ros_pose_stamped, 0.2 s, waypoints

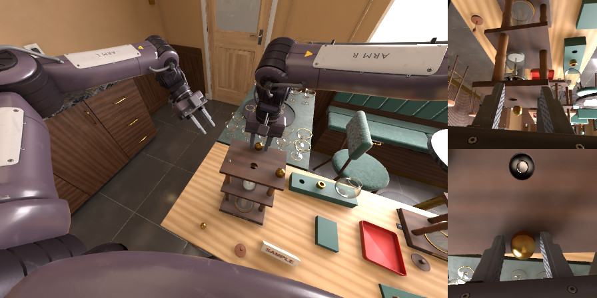R 503 -37 354, 0 0 -100, 6 100 0, 40. L 524 156 387, -29 -64 -71, 91 -42 0, 40. Base. Head 11 49. Camera 134 17 745, 64 13 -76, 19 -98 0
right_pose: {position: {x: 0.5031, y: -0.0367, z: 0.3543}, orientation: {x: -0.030, y: -1.000, z: 0.000, w: 0.002}}
right_gripper: {position: 0.0396}
left_pose: {position: {x: 0.5244, y: 0.1556, z: 0.3867}, orientation: {x: 0.778, y: 0.498, z: -0.322, w: 0.207}}
left_gripper: {position: 0.0398}
base: {forward: 0.0000, left: 0.0000, turn_left: 0.000}
head: {pan: 0.195, tilt: 0.854}

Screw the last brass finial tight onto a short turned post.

right_pose: {position: {x: 0.5025, y: -0.0362, z: 0.3553}, orientation: {x: -0.029, y: -1.000, z: 0.000, w: 0.001}}
left_pose: {position: {x: 0.5240, y: 0.1551, z: 0.3866}, orientation: {x: 0.778, y: 0.498, z: -0.322, w: 0.207}}
base: {forward: -0.0001, left: -0.0006, turn_left: 0.000}
head: {pan: 0.203, tilt: 0.848}
